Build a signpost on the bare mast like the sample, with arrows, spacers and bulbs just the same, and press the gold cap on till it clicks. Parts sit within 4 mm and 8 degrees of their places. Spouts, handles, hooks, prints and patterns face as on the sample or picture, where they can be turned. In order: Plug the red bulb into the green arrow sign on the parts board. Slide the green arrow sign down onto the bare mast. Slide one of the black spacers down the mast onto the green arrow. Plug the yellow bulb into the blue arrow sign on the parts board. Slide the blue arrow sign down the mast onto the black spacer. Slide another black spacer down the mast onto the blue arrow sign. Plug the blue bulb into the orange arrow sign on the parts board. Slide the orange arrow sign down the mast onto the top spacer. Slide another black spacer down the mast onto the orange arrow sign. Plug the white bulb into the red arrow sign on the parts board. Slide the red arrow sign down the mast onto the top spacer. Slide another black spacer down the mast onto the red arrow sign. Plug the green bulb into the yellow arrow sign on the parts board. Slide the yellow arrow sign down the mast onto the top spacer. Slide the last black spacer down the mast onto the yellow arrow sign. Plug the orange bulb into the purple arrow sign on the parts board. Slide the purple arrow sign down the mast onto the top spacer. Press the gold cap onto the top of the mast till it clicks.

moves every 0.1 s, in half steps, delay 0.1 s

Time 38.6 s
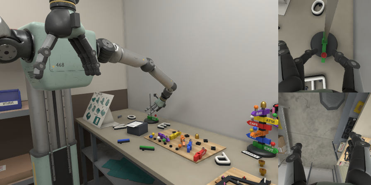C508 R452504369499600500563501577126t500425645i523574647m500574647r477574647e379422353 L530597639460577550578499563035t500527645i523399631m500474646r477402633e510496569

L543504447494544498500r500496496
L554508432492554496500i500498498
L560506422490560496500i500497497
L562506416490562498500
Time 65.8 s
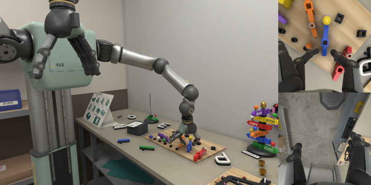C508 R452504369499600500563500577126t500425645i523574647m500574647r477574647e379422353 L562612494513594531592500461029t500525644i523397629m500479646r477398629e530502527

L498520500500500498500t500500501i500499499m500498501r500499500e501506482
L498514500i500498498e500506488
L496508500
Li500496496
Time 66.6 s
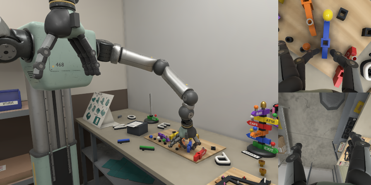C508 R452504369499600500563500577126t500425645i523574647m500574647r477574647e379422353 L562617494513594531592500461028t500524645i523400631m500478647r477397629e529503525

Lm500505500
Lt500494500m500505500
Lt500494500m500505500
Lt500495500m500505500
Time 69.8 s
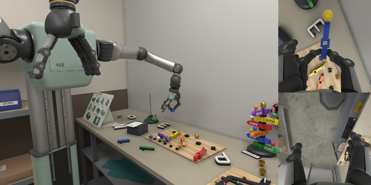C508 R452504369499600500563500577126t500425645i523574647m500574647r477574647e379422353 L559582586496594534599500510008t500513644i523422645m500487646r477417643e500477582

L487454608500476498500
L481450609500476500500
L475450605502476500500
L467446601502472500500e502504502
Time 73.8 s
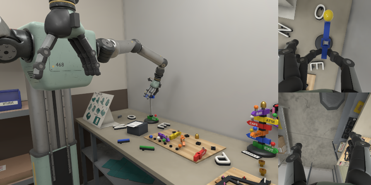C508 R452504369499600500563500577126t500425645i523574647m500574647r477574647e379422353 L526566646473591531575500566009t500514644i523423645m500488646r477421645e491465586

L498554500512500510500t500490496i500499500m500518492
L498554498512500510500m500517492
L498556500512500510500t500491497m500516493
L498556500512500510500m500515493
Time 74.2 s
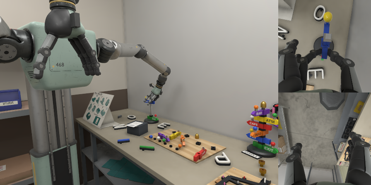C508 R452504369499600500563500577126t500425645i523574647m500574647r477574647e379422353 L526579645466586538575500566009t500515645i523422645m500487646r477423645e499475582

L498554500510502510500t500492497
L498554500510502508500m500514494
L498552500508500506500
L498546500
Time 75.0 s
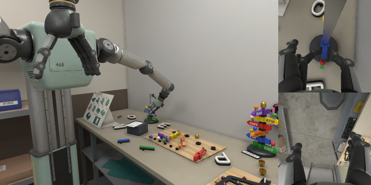C508 R452504369499600500563500577126t500425645i523574647m500574647r477574647e379422353 L526601645459579546575500566010t500515645i523422646m500487646r477423645e509504568

L500512500
hold
hold
hold
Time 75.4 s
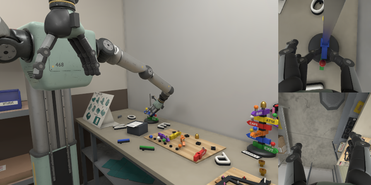C508 R452504369499600500563500577126t500425645i523574647m500574647r477574647e379422353 L526604646459579546575500566010t500514645i523422646m500486646r477423645e508511564

L496500500t500495498m500511496
L494498498t500498500m500504499
L494496498t500501500m500499500
hold
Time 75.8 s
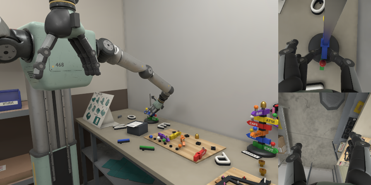C508 R452504369499600500563501577126t500425645i523574647m500574647r477574647e380422353 L526604645459579546575500566011t500515645i523422646m500486646r477423645e508509565

Lm500499500
Lt500501500
Lt500503500m500497500
L496494498t500508500i500492496m500494500r500492496
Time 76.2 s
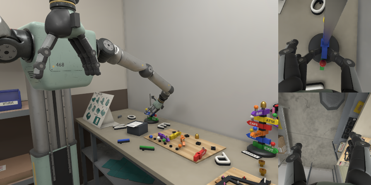C508 R452504369499600500563500577126t500425645i523574647m500574647r477574647e379422353 L526604645459579546575500566014t500516645i523422646m500484647r477423645e508508566

L500482498500502500500t500511500i500486492m500490500r500484491
L504466496i500482489r500481489
L506448488i500484489r500484490
L509436480i500489491r500489492
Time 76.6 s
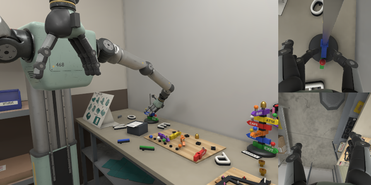C508 R452504369499600500563501577126t500425645i523574647m500574647r477574647e379422353 L527601645460579547576500565031t500525645i523410639m500476647r477409638e509503568

L509438476i500493494
L509450472498496498500r500497497
L511472462496490496500
L511494452494484494500r500498498
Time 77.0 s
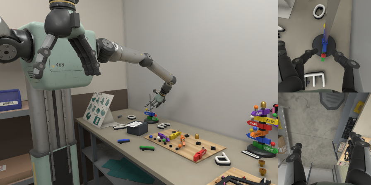C508 R452504369499600500563501577126t500425645i523574647m500574647r477574647e379422353 L530588640460579546575500566036t500527645i523399630m500474647r477399631e508489574

L514512434490476490500r500496497
L520518417488468486500
L527516403485460480500r500498498
L533512397485454474500
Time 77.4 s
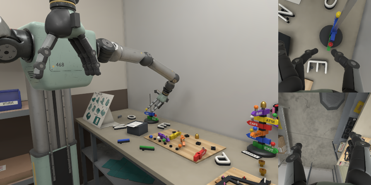C508 R452504369499600500563501577126t500425645i523574647m500574647r477574647e379422353 L534590626459585533562500578036t500528645i523398630m500474647r477398630e509488573

L541506397485448470500
L549502401487446470500
L557502402489448470500
L561506400493452470500
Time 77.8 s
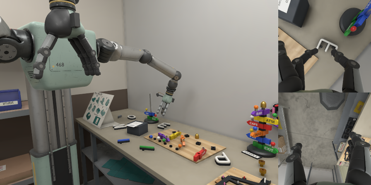C508 R452504369499600500563500577126t500425645i523574647m500574647r477574647e379422353 L544592603470595511529499596036t500528645i523398630m500474647r477397629e507483576

L561514400497458472500
L559522402499464476500
L557532400499470482500
L553540398500476484500
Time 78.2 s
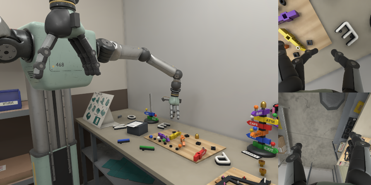C508 R452504369499600500563501577126t500425645i523574647m500574647r477574647e379422353 L556595584486599501500499600036t500528645i523398630m500474647r477397629e505480577

L547544401502480488500
L541544407502484490500
L534542419502490492500e531534455
L524534435500492494500
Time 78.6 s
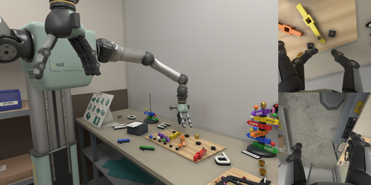C508 R452504369499600500563501577126t500425645i523574647m500574647r477574647e379422353 L569605559496600500481499598036t500528645i523398630m500474647r477397629e512489569

L517520456500496496500
L505512476500498498500
L502506488500498498500
L500502492
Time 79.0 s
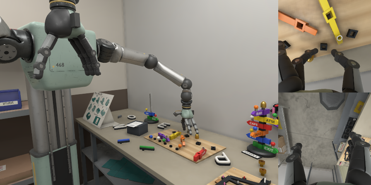C508 R452504369499600500563500577126t500425645i523574647m500574647r477574647e379422353 L574611549499600500477499597036t500528645i523398630m500474647r477397629e516493563

L498500496
hold
hold
hold
hold
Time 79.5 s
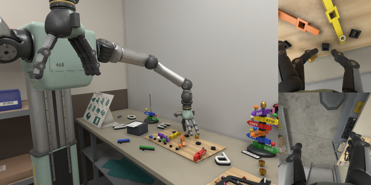C508 R452504369499600500563501577126t500425645i523574647m500574647r477574647e379422353 L574612548499600500476500597036t500528645i523398630m500474647r477397629e517494562

L496506502500500498500
L498516504
L498522504
L498522502500498498500
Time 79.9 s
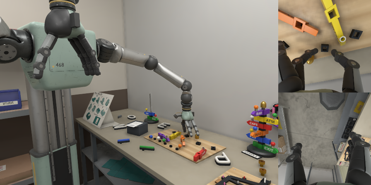C508 R452504369499600500563500577126t500425645i523574647m500574647r477574647e379422353 L574615548500600500476500597036t500528645i523398630m500474647r477397629e517495562

L496520500
L498516500
hold
hold
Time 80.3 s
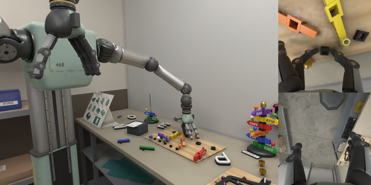C508 R452504369499600500563501577126t500425645i523574647m500574647r477574647e379422353 L574619548501600500475500597036t500528645i523398630m500474646r477397629e517498560

hold
hold
L496500500
L498502500
L498498500
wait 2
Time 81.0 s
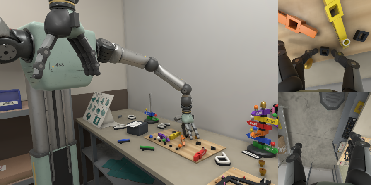C508 R451504369499600500563500577126t500425645i523574647m500574647r477574647e379422353 L574619548501600500476500597036t500528645i523398630m500474646r477397629e517498559

hold
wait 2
L496498498t500498500m500501500
Lt500495500m500505500
hold
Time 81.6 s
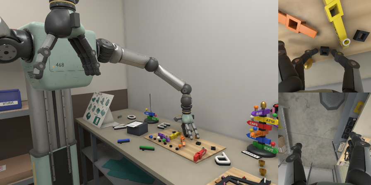C508 R452504369499600500563501577126t500425645i523574647m500574647r477574647e379422353 L574619548501600500476500597035t500527645i523398630m500474646r477397629e517498560

Lt500495500m500505500
Lt500495500m500505500
Lt500495500m500505500
Lt500495500m500505500
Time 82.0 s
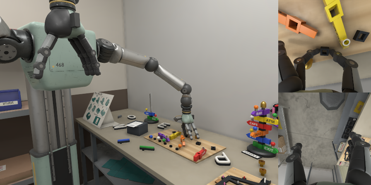C508 R452504369499600500563501577126t500425645i523574647m500574647r477574647e379422353 L574619548501600500476500597025t500522645i523398630m500480646r477397629e517498560

Lt500499500m500501500
Lt500495498i500501501m500507497r500502502
L498498500t500490496i500505504m500514494r500506505
L498496500t500487495i500506505m500519492
L496482500i500506505r500506505
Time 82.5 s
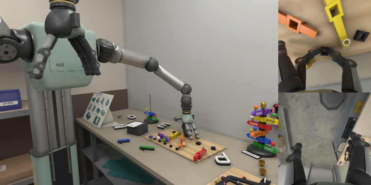C508 R452504369499600500563500577126t500425645i523574647m500574647r477574647e379422353 L574619548501600500476500597019t500520645i523401632m500483646r477401632e517498560

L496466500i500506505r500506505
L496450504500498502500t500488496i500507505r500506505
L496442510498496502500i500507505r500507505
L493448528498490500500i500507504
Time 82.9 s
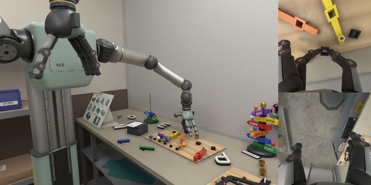C508 R452504369499600500563501577126t500425645i523574647m500574647r477574647e379422353 L574611549500600500475500597019t500519645i523408638m500483646r477407637e516494562

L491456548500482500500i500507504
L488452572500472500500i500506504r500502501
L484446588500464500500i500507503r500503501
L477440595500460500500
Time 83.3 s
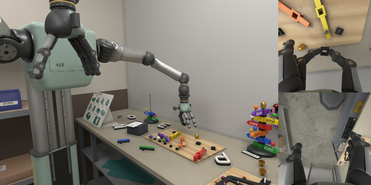C508 R452504369499600500563501577126t500425645i523574647m500574647r477574647e379422353 L573601562500600500459500591019t500519645i523416642m500483646r477412641e512487570

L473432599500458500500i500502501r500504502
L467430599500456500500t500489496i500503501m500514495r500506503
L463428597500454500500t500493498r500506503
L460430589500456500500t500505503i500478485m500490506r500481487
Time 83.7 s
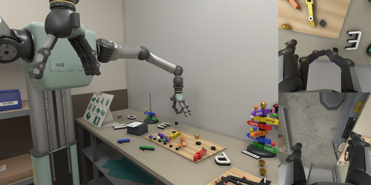C508 R452504369499600500563501577126t500425645i523574647m500574647r477574647e379422353 L567587583500600500432500573000t500510642i523421644m500497641r477418643e503477579

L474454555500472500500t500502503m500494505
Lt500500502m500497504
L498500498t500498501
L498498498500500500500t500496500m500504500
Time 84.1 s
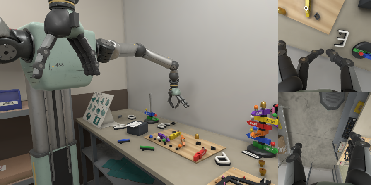C508 R451504369499600500563500577126t500425645i523574647m500574647r477574647e379422353 L563579593500600500421500561004t500513644i523400631m500491646r477399631e497471583

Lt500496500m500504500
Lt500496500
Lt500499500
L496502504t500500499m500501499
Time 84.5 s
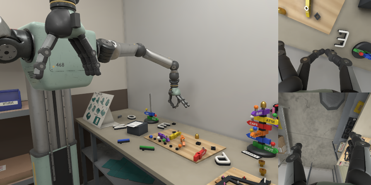C508 R452504369499600500563501577126t500425645i523574647m500574647r477574647e379422353 L563579593500600500420500561000t500509645i523398629m500494647r477398630e497471583

L500512512502502498500t500507500m500493500
L501528522504506498500t500515500m500484500
L501542536506508496500t500517500m500481500
L503554548506508494500
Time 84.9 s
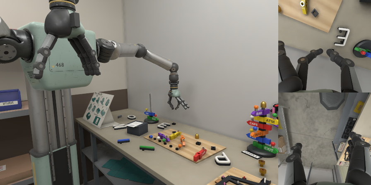C508 R452504369499600500563500577126t500425645i523574647m500574647r477574647e379422353 L564584596501600501422500563015t500517645i523398629m500485647r477398630e498473582

L504568562508510492500t500508500
L504574568510512492500
L506576568510514492500
L506572564510512490500
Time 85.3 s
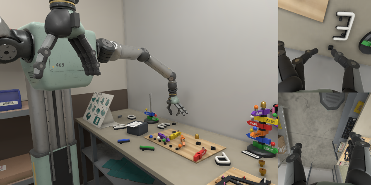C508 R452504369499600500563500577126t500425645i523574647m500574647r477574647e379422353 L565600610506600507428500569035t500527645i523398629m500474647r477398630e503480579

L506560554508510490500
L503546542506508494500
L501526524504504496500
L498514514504502496500
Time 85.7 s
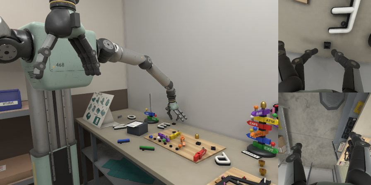C508 R452504369499600500563500577126t500425645i523574647m500574647r477574647e379422353 L567613621511599511433500574036t500528645i523398629m500474647r477398630e507494573

L498506508
L496502502
L496500500
hold
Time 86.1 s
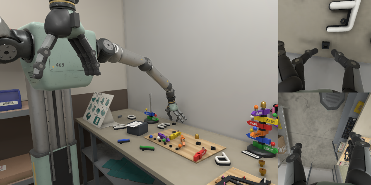C508 R452504369499600500563500577126t500425645i523574647m500574647r477574647e379422353 L567614623513598512433500574036t500528645i523398629m500474647r477398630e507497572

hold
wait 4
L498496498
hold
hold
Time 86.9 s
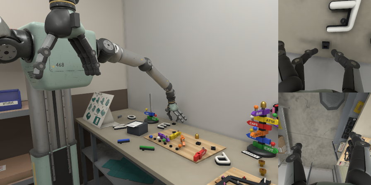C508 R452504369499600500563501577126t500425645i523574647m500574647r477574647e379422353 L567614622513598512433500574036t500528645i523398629m500474647r477398630e507497572

hold
L496506502
L494516502500498500500
L496522502500496500500
